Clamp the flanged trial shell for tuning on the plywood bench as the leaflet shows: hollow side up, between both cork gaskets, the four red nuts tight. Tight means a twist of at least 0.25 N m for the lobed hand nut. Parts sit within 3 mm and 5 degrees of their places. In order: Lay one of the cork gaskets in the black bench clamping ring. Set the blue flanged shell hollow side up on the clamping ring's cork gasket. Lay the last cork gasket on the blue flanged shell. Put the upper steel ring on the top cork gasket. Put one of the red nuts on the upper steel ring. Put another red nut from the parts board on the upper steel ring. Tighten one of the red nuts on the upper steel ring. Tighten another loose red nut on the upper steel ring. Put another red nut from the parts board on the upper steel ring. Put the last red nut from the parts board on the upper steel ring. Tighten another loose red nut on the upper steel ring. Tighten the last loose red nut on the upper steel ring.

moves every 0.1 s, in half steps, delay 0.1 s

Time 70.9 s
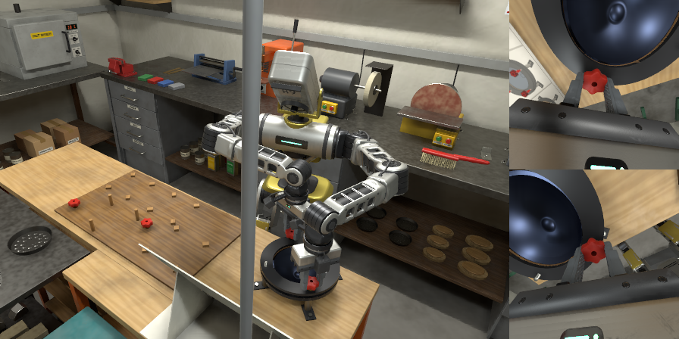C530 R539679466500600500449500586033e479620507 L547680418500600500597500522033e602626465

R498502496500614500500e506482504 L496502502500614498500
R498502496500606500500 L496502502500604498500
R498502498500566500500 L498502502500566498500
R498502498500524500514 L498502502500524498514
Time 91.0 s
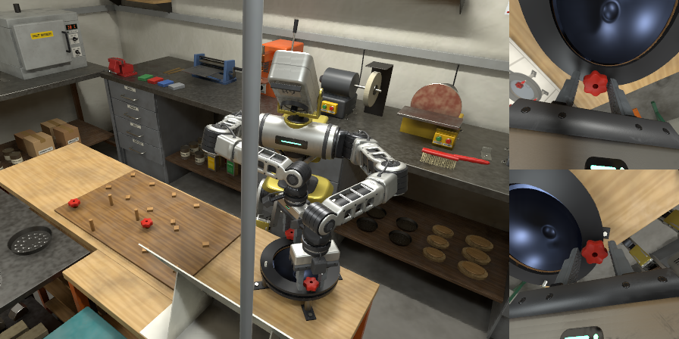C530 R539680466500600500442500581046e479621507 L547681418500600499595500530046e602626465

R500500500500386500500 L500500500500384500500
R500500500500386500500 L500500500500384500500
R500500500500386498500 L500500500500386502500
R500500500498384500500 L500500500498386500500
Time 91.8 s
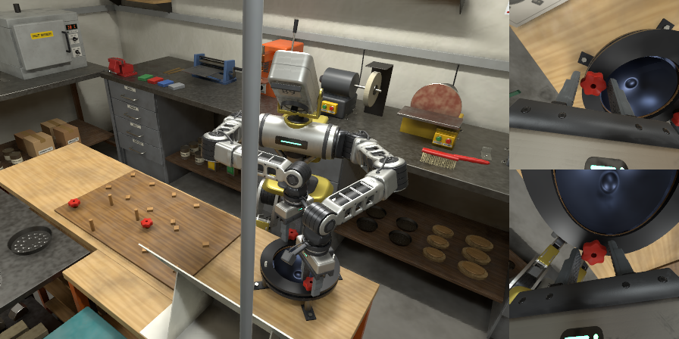C530 R539681466500600500430500429046e479627506 L547681418501600500454500589046e601623465

R500500500500386500500 L500500500498386500500
R500500500500386500500 L500500500498386500500e496486502
R500500500500386500500 L500500500500386502500
R500500500500386500500 L498498500500386502500
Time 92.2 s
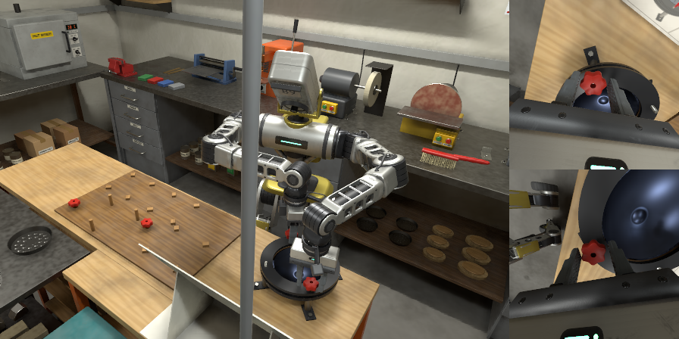C530 R539681466500600500509500400046e478629506 L547681418500600500402501522046e601621466

R500500500500386500500 L500500500500386500500
R500500500500386500500 L500500500500386500500
R500502500500386500500 L500500500500386500500
R500500500500384500500 L500500500500384500500
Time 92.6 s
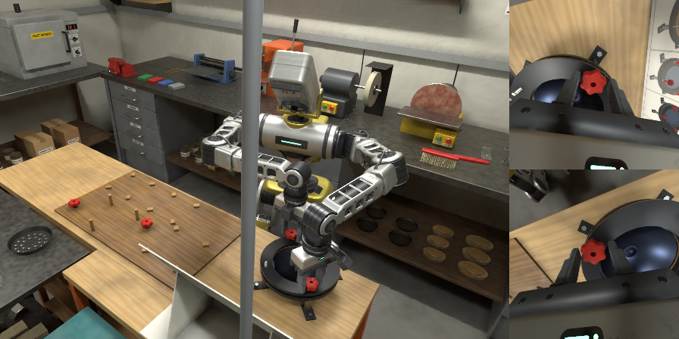C530 R539681466500600500582500443046e478630506 L547681418500600500420500439046e600620466

R500500500500384500500 L500500500500384500500e492484505
R500500500500394500500 L500500500500394500500
R500500500500434500500 L500500500500434500500
R500500500500478500460 L500500500500478500460
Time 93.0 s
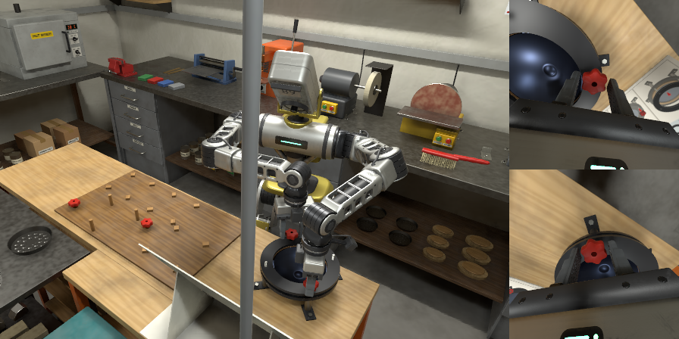C530 R539681466500600500598500520046e478632505 L547681418500600500488500401046e599617467

R500500500500498500460 L500500500500498500460
R500500500500500500467 L500500500500500500463
hold
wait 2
R500500500500548500500 L500500500500548500500
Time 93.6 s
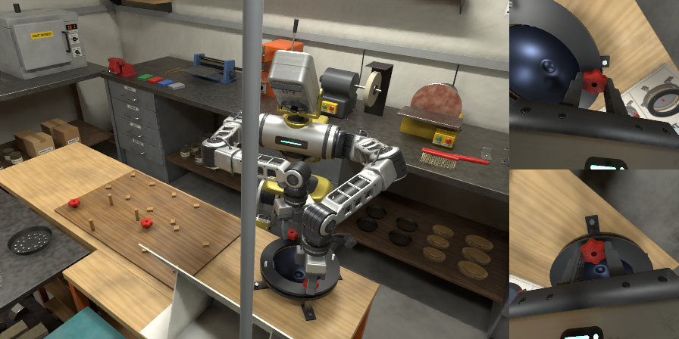C530 R539681466500600500597500524033e478632505 L547681418500600500493500400033e599617467

R500500500500596500500 L500500500500598500500
R500500500500612500500 L500500500500612500500
R500500500500614500500 L500500498500612500500
R502500500500614500500 L500500498500614500500
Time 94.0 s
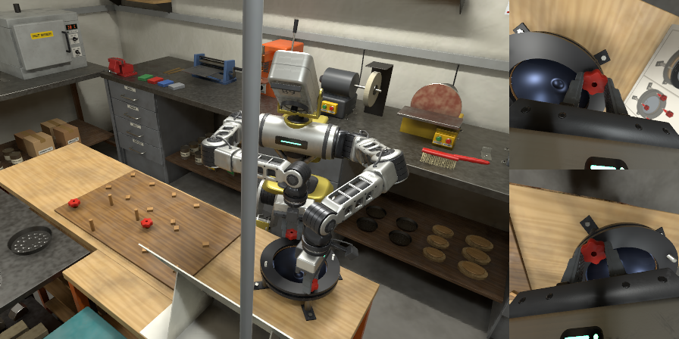C530 R539681466500600500595500467033e478631505 L547681418500600500440500420033e600618467

R502500500500614500500 L498500498500614500500
R502500500500614500500 L498500496500614498500
R502500500502614500500 L498500496500614498500
R504500498502612500500 L496500496500614500500e496500500
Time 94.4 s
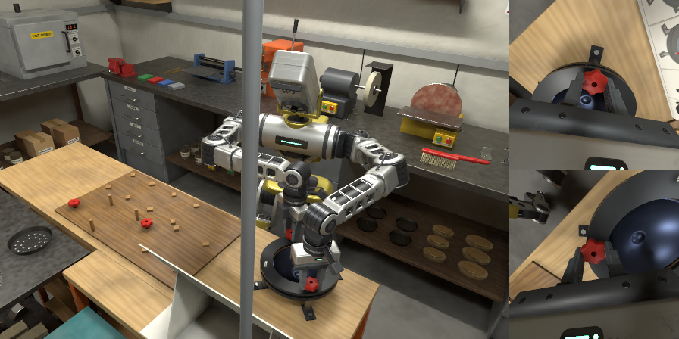C530 R538681466500600500536500407033e478630506 L547681419500600500400500494033e601621466

R504500498500612500500 L496500496500614500500
R504500498500614500500 L496500496500614498500
R504500498500614498500 L494500496500614498500
R504500496500614498500e504484502 L494500496500614500500
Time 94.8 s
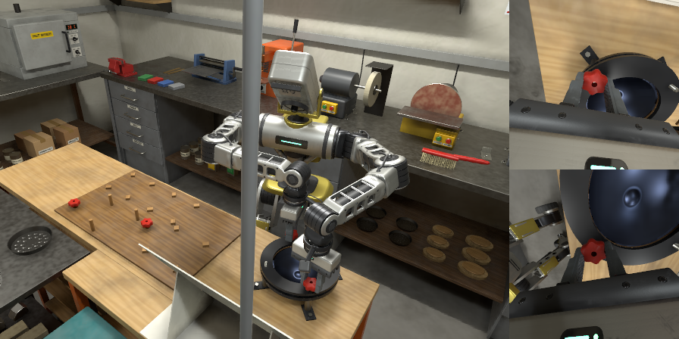C530 R538681466500600500453500412033e478628506 L548681418500600500431500572033e602622466

R504500496500614498500 L494500498500614500500
R502500496500614498500 L492500499500614500500
R502500496500614498500 L492500499500614500500
R502500494500614498500 L492500501500614500500
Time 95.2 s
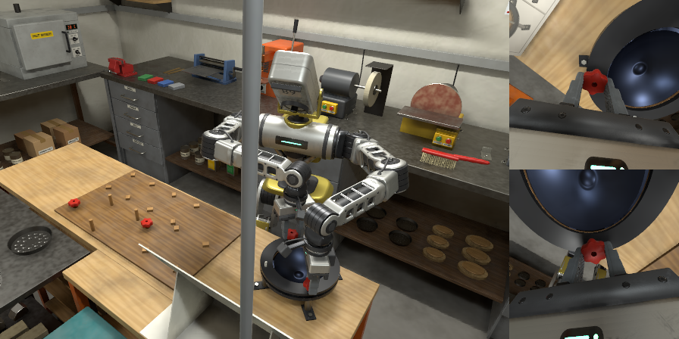C530 R539681467500600500402500479033e478625506 L548681418500600500510500600033e602624465

R502500494500614498500 L492500501500614500500
R500500494500614500500 L492500503500614500500
R500500496500614500500 L494500502500616500500e496498498
R500500496500614500500 L494500502500616500500
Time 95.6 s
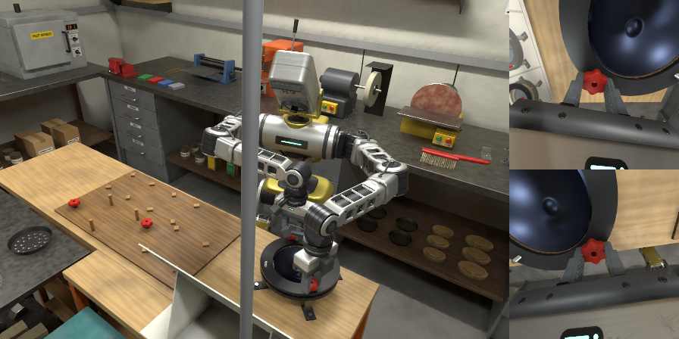C530 R539681467500600500420500560033e479623507 L548681418500600500582500558033e602626465

R500500496500608500500 L494500502500608498500
R498500496500570500500 L494500504500570498500
hold
hold
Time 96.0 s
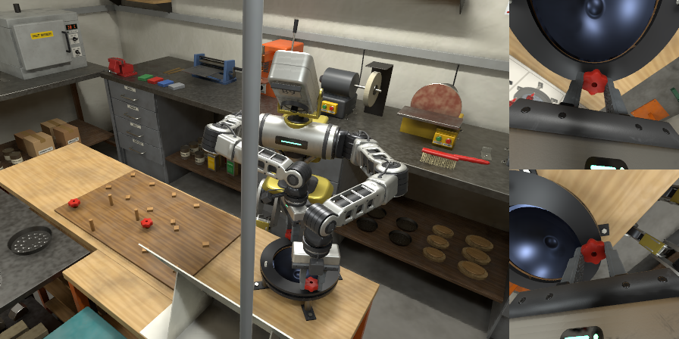C530 R539681466500600500476500597033e480620507 L547681418500600499600500493033e602627465

hold
L500500500500500500500
R500500496500508500500
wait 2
R498500496500508500519 L500500500500500500519
hold
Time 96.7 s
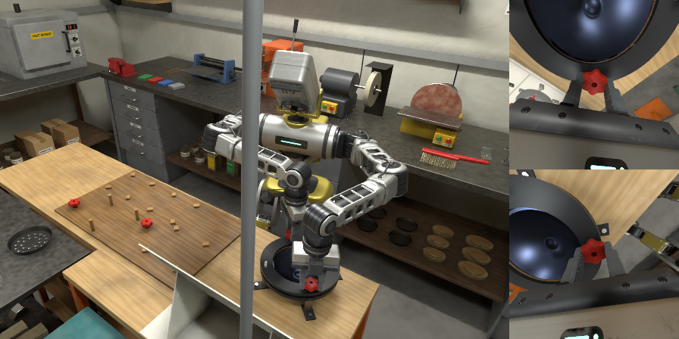C530 R539681466500600500478500598033e480620507 L547681418500600499600500492033e602627465

hold
L500500500
R500492502 L498492500500502500500
R500472500 L498470502500508500500
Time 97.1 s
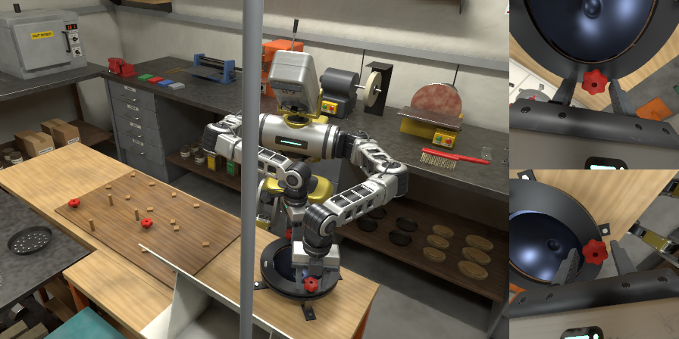C530 R539681466500600500481500598052e480620507 L547681418500600499600500492052e602627465

R498458502500492500500 L498456504500498500500
R492460507500470500500 L504456506500472500500
R485472509500446500500 L509470507500446500500
R479486514500424498500 L513486509500424500500
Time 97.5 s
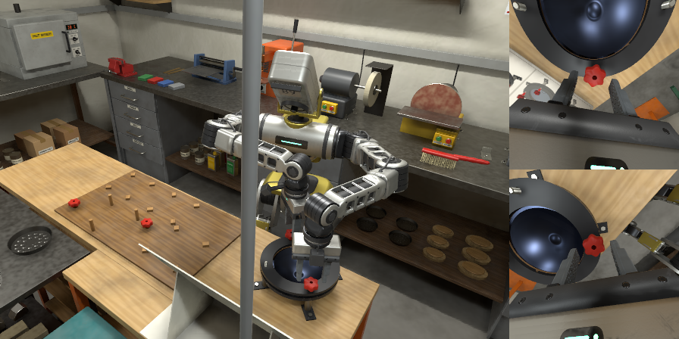C530 R538674467500600500471500596052e479617508 L547673418500600499600500498052e602623465

R475496518500412498500 L517498511500412500500
R475502518500410500500 L517500511500408500500
R477502516500410500500 L517500511500408502500
R475500516500410500500 L517500511500408502500e523486506
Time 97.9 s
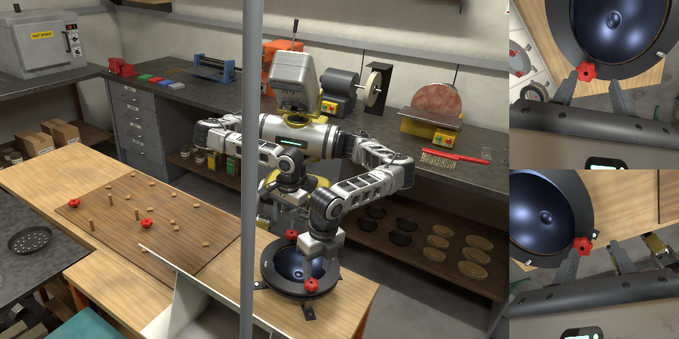C530 R533672470501600500420500561052e472618510 L551672421501600499582500558052e606621466

R475500518500410500500 L517500511500406500500
R475500518498410500500 L517498511500406500500
R475500516498408500500 L517500511500408500500
R475500516500408500500 L517500509500408500500
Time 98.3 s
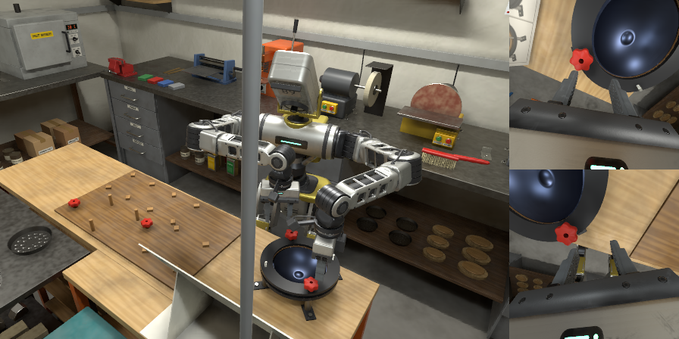C530 R527672474500600500400500496052e466621511 L554672423500600499524500597052e611619467

R475500518500410500500 L515500511500408500500
R475500518500410500500 L515500511500408500500
R475500516500412500500 L517500511500410500500
R477500514500420500500 L515500509500416500500e517488509
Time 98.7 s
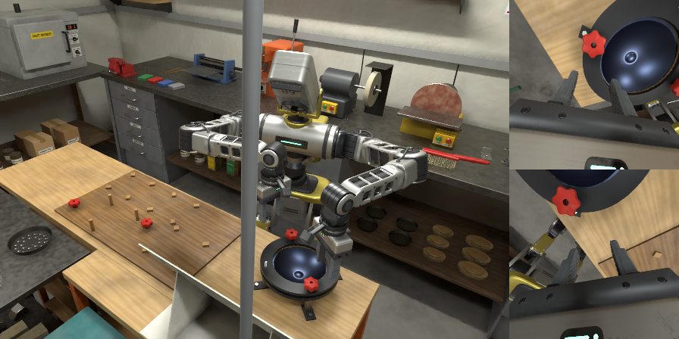C530 R522672478501600500426500433052e459624514 L558672425501600500456501590052e615618469

R483500513500432500500 L513500507500430500500e513486509
R487502509500452500500 L508500505500452500500
R492500505500472500500 L506500504500470500500
R496500502500488500500
